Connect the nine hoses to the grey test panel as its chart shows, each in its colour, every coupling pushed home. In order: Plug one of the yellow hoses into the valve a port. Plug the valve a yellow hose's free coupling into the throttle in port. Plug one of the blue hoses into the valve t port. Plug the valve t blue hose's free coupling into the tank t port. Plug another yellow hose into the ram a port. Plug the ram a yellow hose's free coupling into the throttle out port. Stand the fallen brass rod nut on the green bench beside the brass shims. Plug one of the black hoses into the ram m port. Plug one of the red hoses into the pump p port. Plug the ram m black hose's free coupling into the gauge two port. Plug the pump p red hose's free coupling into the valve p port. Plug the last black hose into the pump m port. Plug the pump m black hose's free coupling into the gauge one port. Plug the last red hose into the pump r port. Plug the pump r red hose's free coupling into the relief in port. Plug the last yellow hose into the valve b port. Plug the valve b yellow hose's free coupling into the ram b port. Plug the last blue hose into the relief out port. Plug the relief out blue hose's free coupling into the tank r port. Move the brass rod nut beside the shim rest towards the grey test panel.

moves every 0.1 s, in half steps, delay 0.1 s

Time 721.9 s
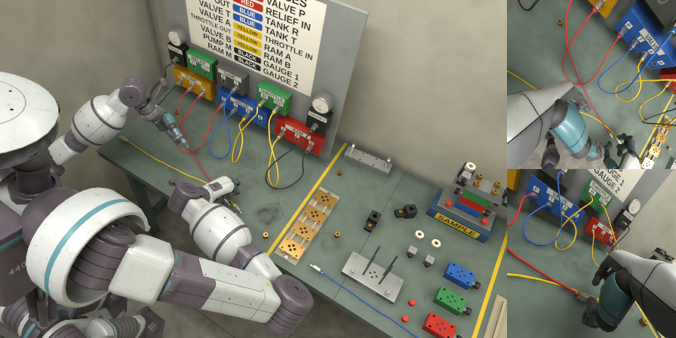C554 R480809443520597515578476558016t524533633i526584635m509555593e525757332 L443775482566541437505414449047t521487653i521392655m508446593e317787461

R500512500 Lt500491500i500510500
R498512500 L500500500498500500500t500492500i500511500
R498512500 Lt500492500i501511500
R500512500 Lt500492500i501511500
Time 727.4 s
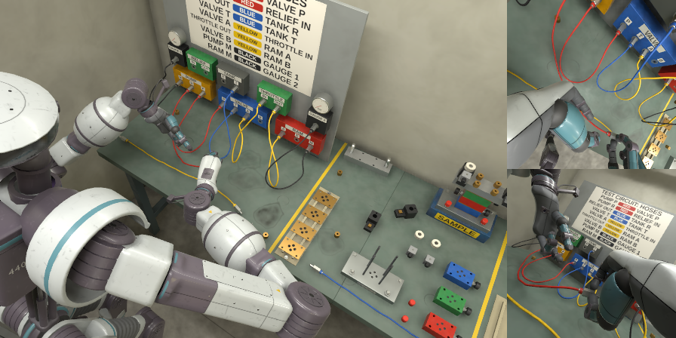C554 R470787461513579560522439576002t523541633i527571636m509555579e532742321 L445776480566540437505414450016t521467653i523417655m509446593e319788460

R492492515512480496500 L547522464
R496494511510484496500 L534516474502498500500
R497498505 L516510487
R498498502
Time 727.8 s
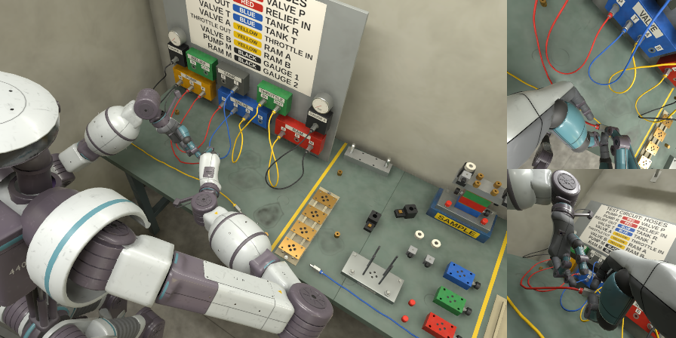C554 R467785466506572569506431572002t523541633i527571636m509555579e533740320 L456781472566541437505414450016t521467653i523417655m509446593e326791457

hold
L500500500
L502500500498500500500
L502502500495504497500
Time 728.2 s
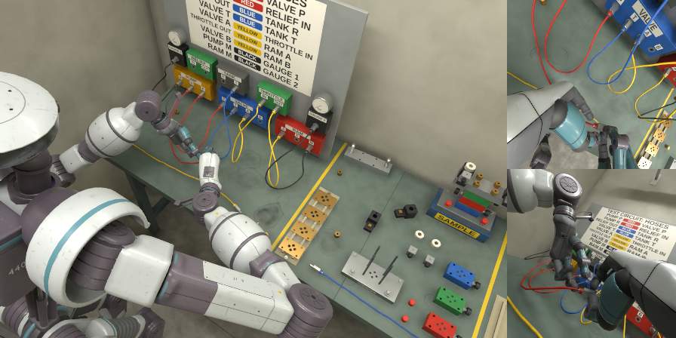C554 R467785466505572569505430572002t523541633i527571636m509555579e533740320 L456781472566541437505414449016t521467653i523417655m509446593e327791457

L502506502492506491500
L505510503490508489500
L507510503490510487500
L507508503490510485500
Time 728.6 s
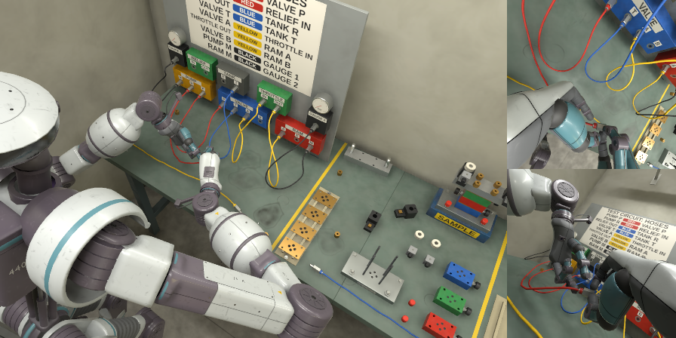C554 R467785466505572569505430572002t523541633i527571636m509555579e533740320 L457782471566536434500412453016t521467653i523417655m509446593e326792455

Rt503511495i502490494m500501499 L507510503490510485500
L507510503488510488500
L509510503488510488500
L510510498490510487500
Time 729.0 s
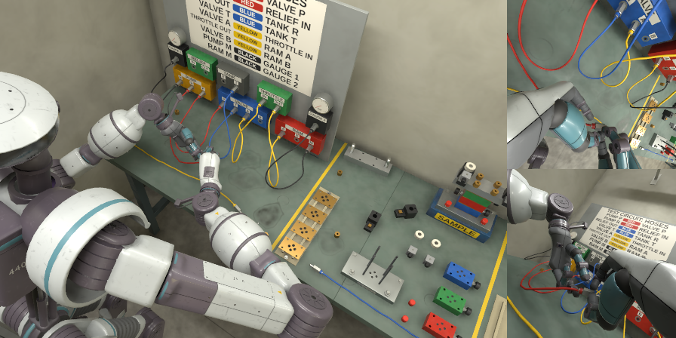C554 R467785466505572569505430572002t524541633i527571636m509556579e533740320 L458784472563524426488409460016t521467653i523417655m509446593e326793453

L511510494490508487500
L516508487492506491500
L517506481
L512502484
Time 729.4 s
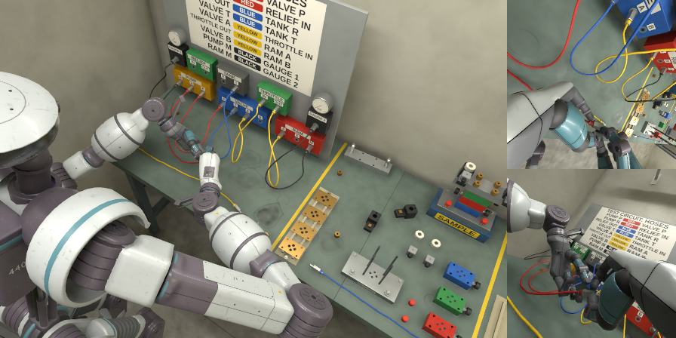C554 R467785466505572569505430572003t525540634i527571636m509556578e533740320 L461785471559512421477408469016t521467653i523417655m509446593e329795450

hold
Lm500500499
hold
hold
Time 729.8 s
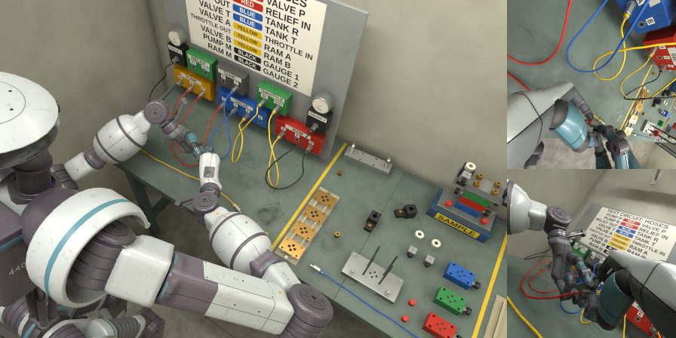C554 R467784466505572569505430572003t525540634i527571636m509556578e533740320 L463786468559511420476408469016t521467653i523417655m509446593e330795450

hold
hold
L500500500499504496500
L502502502497508492500
L503504504496510490500m500500501
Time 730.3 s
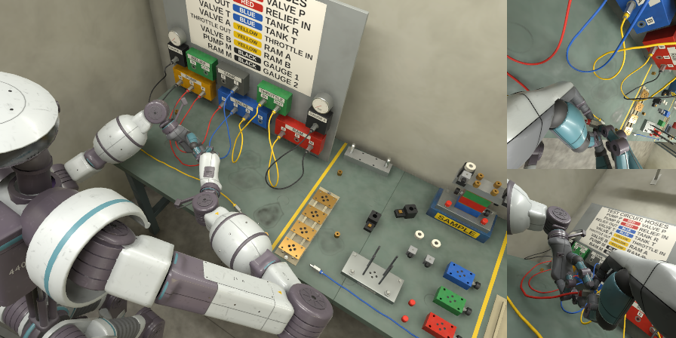C554 R467784466505572569505430572003t525540634i527571636m509556578e533740320 L462786468558511419475408470016t521467653i523417655m509446592e330795450

L505504503496510490500
L503504504496510490500
L502504502496510490500m499499500
L502504502496510490500
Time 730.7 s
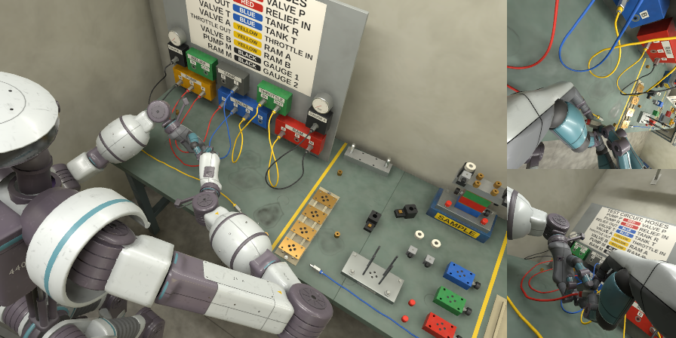C554 R467785466505572569505430572003t525540634i527571636m509556578e533740320 L463786469552505415467409475016t521467653i523417655m509446593e331795450

L503504504496510490500
L502504502496510490500
L504504501496510490500
L504504501496510490500
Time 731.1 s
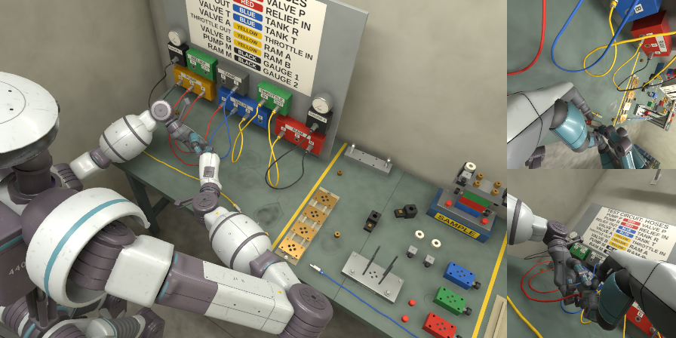C554 R467785466505572569505430572003t525540634i527571636m509556578e533740320 L463787469546499411458411480016t521467653i523417655m508445593e334795450

L502502502497508492500m501500500
L500502502499506496500m501501500
L500500500500502498500
hold
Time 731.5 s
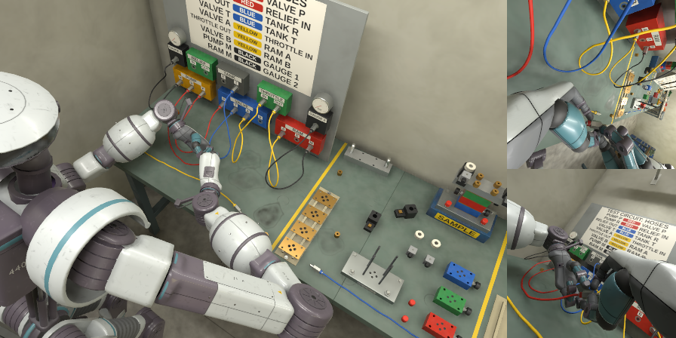C554 R467785466505572569505430572003t525540634i527571636m509556578e533740320 L463787469540495409452414484016t521467653i523417655m509445593e336795451

hold
Lt500499500i500503500
Lt500495500i501506500
Li501506500
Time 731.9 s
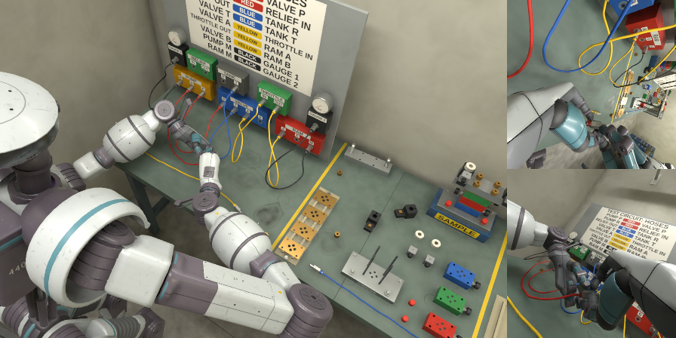C554 R467784466505572569505430572003t525540634i527571636m509556578e533740320 L463787469540495409452414484015t521467653i523417655m509446593e336795451

Lt500496500i501506500
Lt500496500i501506500
Lt500496500i500504500
Lt500496500i500500499
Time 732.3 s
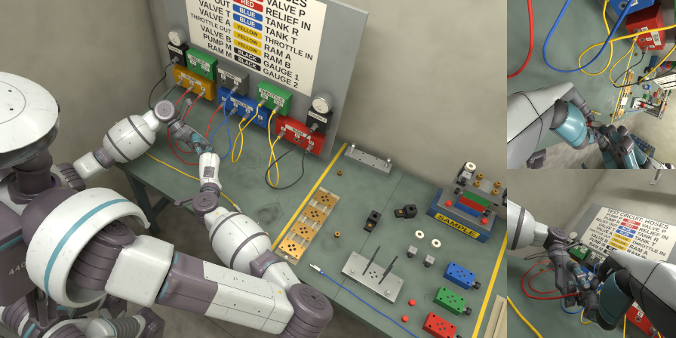C554 R467784466505572569505430572003t525540634i527571636m509556578e533740320 L463787469540495409452414484006t522462653i524424656m509446593e336795451

Lt500496500
Lt500497499i501506499
Lt501489496i502516496m500500497
Lt502482493i504523492m500501496
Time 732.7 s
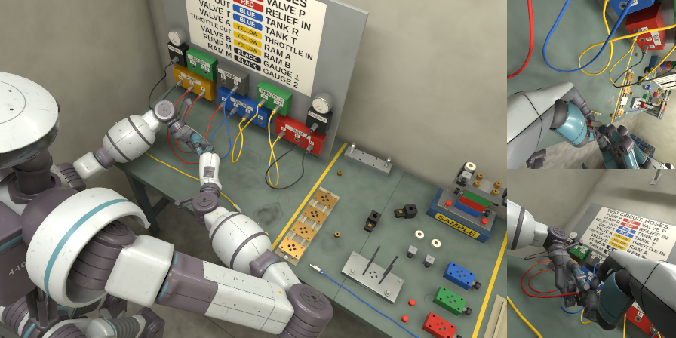C554 R467785466505572569505430572003t525540634i527571635m509556578e533740320 L463787469540495409452414484002t522458653i524425655m509446593e336795451

Lt502478492i504525490m500501496
Li504524491m500500496
Lm500500496
Lm500500496
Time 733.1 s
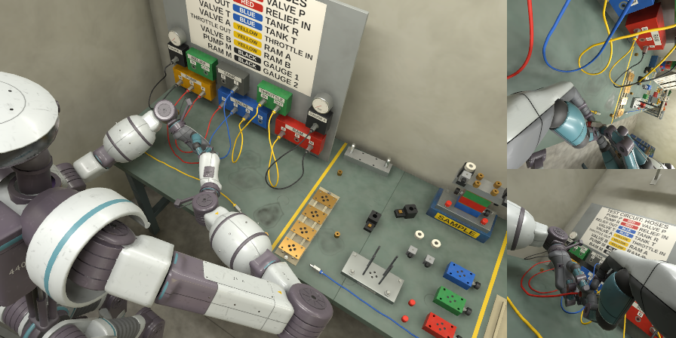C554 R467784466505572569505430572003t525540634i527571635m509556578e533740320 L463787469540495409452414484000t522458653i524428655m509446587e336795451

Lm500500496
hold
Rt500509496i501492495 Lm500500496
Rt500503499i501497499
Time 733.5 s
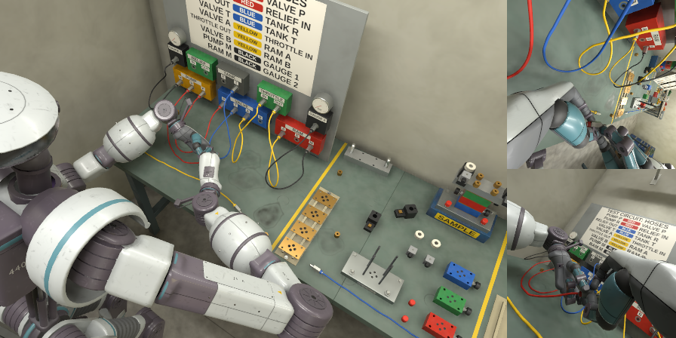C554 R467784466505572569505430572003t525540634i527571635m509556578e533740320 L463787469540495409452414484000t522458653i524428655m509446583e336795451

Rt500499500i500501500
Lm500498498
Rt500498500
Rt500498500i500502500
Rt500497500i499503500
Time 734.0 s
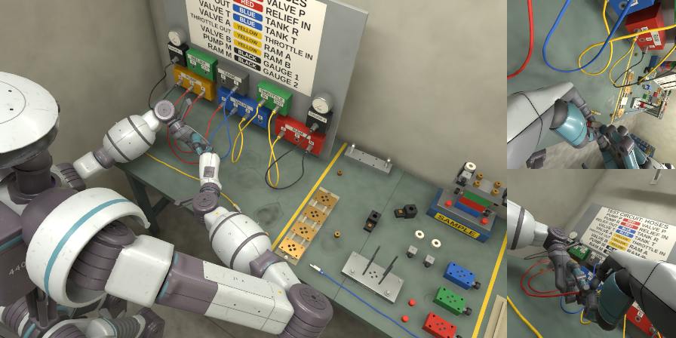C554 R467785466505572569505430572004t525539634i527572635m509556578e533740320 L463787469540495409452414484001t521458653i524428655m509445579e336795451

Rt500494500i499508500m500499503
R502498500t500492500i499510500m500500507
R513488490t499493501i499510500m500500507
R527476477t499497500m500500507
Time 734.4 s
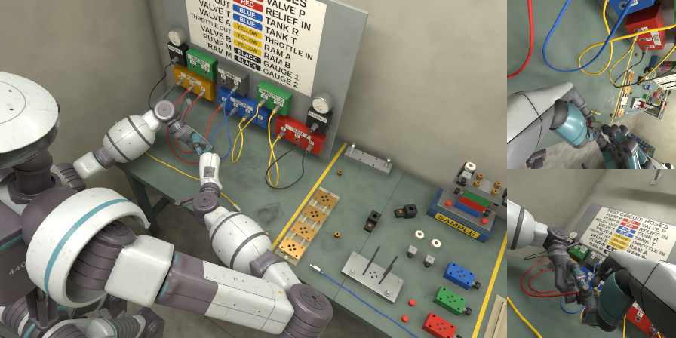C554 R468784466505572569505430572016t525532633i526581635m509556583e533740320 L463787469540495409452414484001t521458653i524428655m509444579e336795451

R539458465m500499506
R546442456m500499506e515430441
R547430450498502500500e514418435
R546428448496504501500e507418432 L500498500
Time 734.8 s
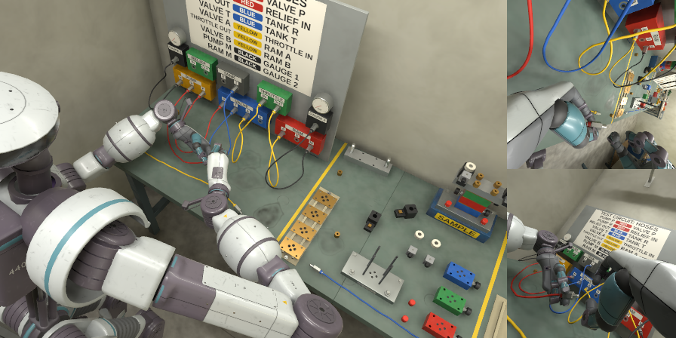C554 R476774458505572569506430572019t524531634i525586635m509555591e535730310 L463787469540495409452414484001t521458653i524428655m509444579e336795451

R539458453490514504500m500500501e502442451 L498488500502494502500
R532494462485524506500e501472480 L496472501503486506500
R524520472483530509500e503498506 L492454499506476509500
R519532479481532509500 L490442500508468511500
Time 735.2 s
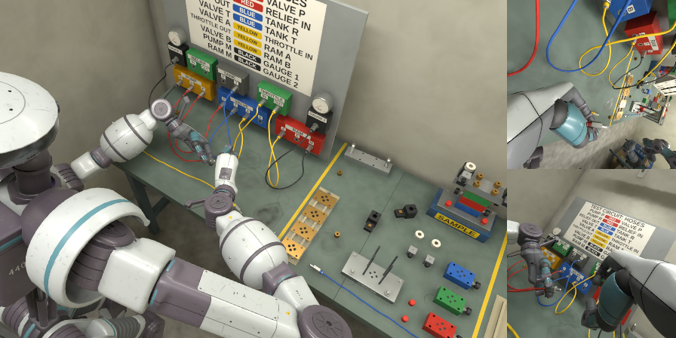C554 R485768448511578562517437576019t524531633i525586635m509555593e537718300 L463783470547497412456413479001t521458653i524428655m509444579e334795450

R515536481481532507500 L490434500510464511500
R515536479479532507500 L492432499510464511500
R515538479479532507500 L491434495508466511500
R517538481479532507500 L491434495508466511500
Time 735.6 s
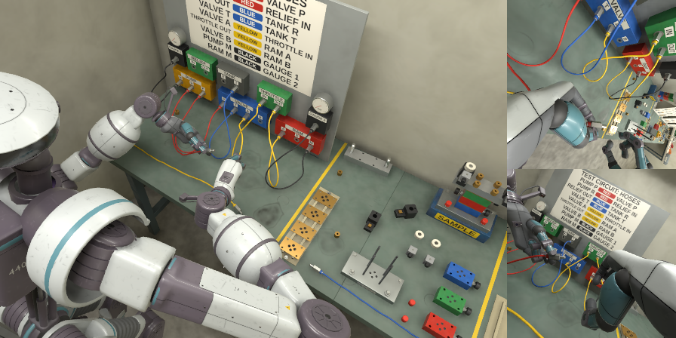C554 R489775443518586547538450577019t524531633i525586635m509555593e537721304 L462770470568508427471412463001t521458653i524428655m509444579e328796449

R516538483481532507500 L493434497508464513500
R516536483481530507500 L493434497508464513500e522494511
R512530486485524505500 L490436504508466511500
R509520491488518502500 L488440514508466511500
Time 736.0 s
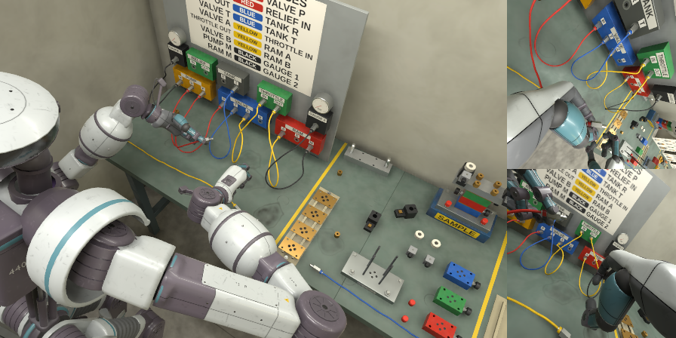C554 R493783439522593531557462573019t524531633i525586635m509555593e537727311 L461756470584519448490413452001t521458653i524428655m509444579e329795451

R503512495492510501500 L481454535506464513500
L473462557506464511500
L466476576504468510500
L460488590502470510500
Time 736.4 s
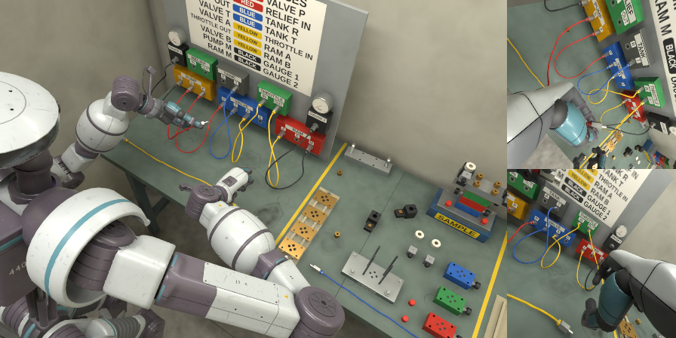C554 R493785437522594526562466571019t524531633i525586635m509555593e537729314 L456746481592528473511415448001t521458653i524428655m509444579e334791457

L459496598500470510500
L460500602499472508500
L459500600501472508500e480478529
L459500598502472510500
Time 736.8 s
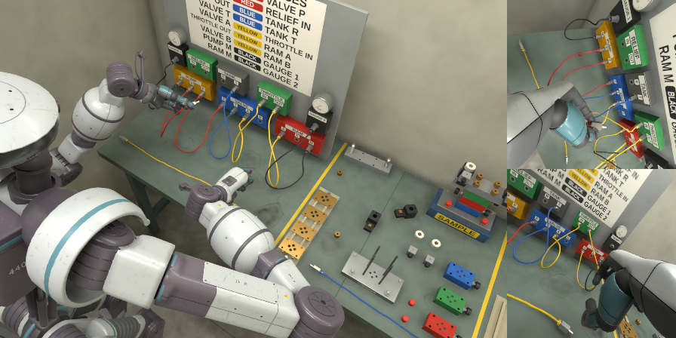C554 R493785438523594526562466571019t524531633i525586635m509555593e537729314 L448746499594533490525416452001t521458653i524428655m509444579e332788463

L459498598501472508500
L461500597501472508500
L461502597501472508500
L459502600499472508500e491474530
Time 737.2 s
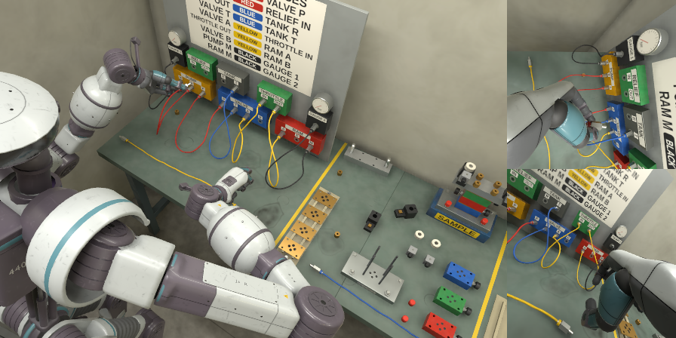C554 R493785438523594526562466571019t524531633i525586635m509555593e537729314 L439746521592539510539418458001t521458653i524428655m509444579e329783469

L459514596497472509500e490478526
L462526591497474507500e490484516
L478550576493482505500
R500500500 L500564561490490502500
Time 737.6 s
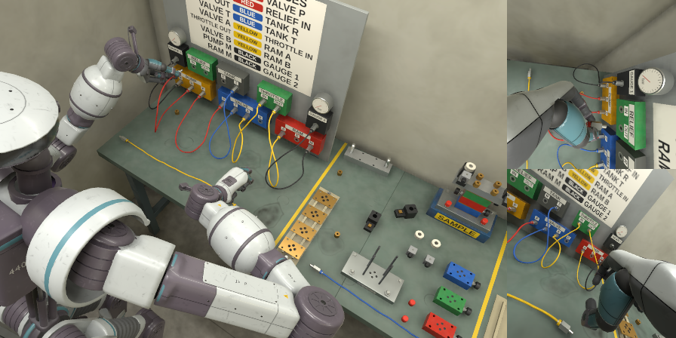C554 R493785438523594526562466571019t524531633i525586635m509555593e537729314 L429750545585544528551420470001t521458653i524428655m509444579e327779473

L521560555492494499500
L536538557
L537522551e529486520
L531514540500500500500
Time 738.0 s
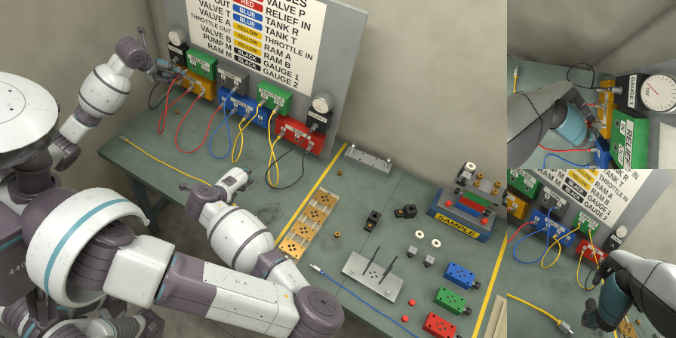C554 R493785438523594526562466571019t524531633i525586635m509555593e537729314 L433760557585546528552418475001t521458653i524428655m509444579e331779474

L518508521
hold
hold
hold
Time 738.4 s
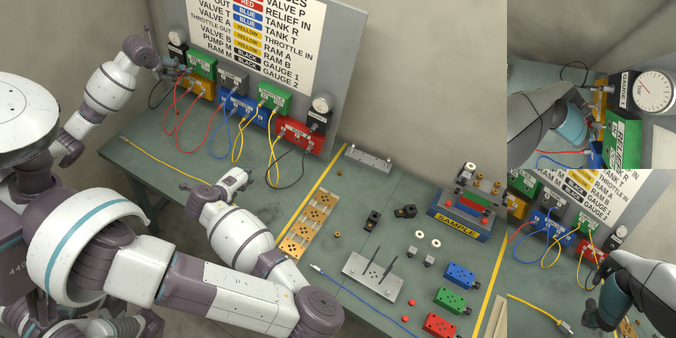C554 R493785438523594526562466571019t524531633i525586635m509555593e537729314 L436762562585545528552418476001t521458653i524428655m509444579e334777476

hold
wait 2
R500502500
hold
hold
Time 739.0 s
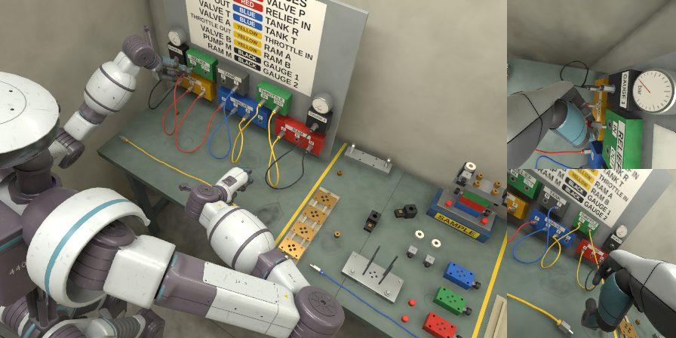C554 R493785438523594526562466571019t524531633i525586635m509555593e537729314 L436762561585545528552418475001t521458653i524428655m509444579e334777476

hold
L500500500498496502500
L502500500496492503500
L504500499495490505500
R502500500 L504500499495490505500
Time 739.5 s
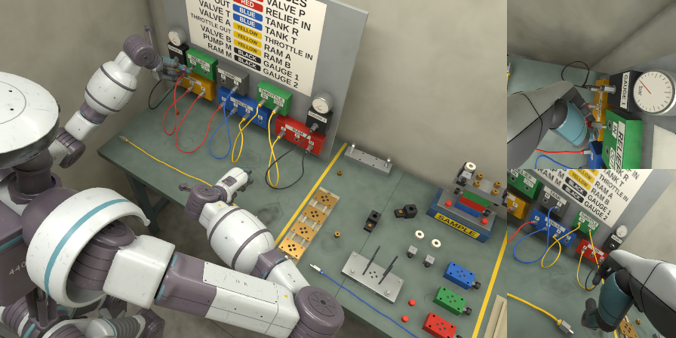C554 R493785438523594526562466571019t524531633i525586635m509555593e537730314 L436762562583546530553418478001t521458653i524428655m509444579e335777476

L504500501494490503500t504478492
L502500502494492503500
L502500500
hold
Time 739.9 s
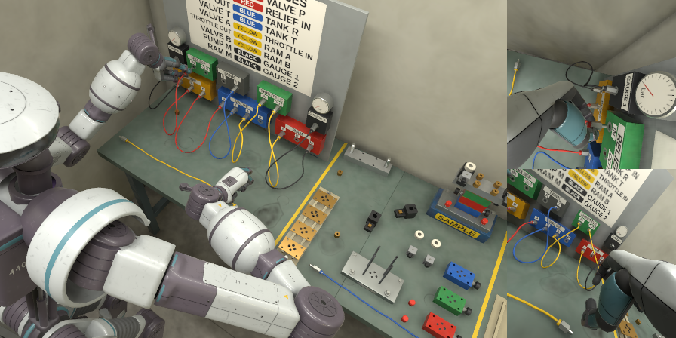C554 R494785438523594526562466571019t524531633i525586635m509555593e537729314 L437762562580550533557419485001t522458653i524428655m509444579e339776477

hold
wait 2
L500500502
L503500506500498500500
L506500509
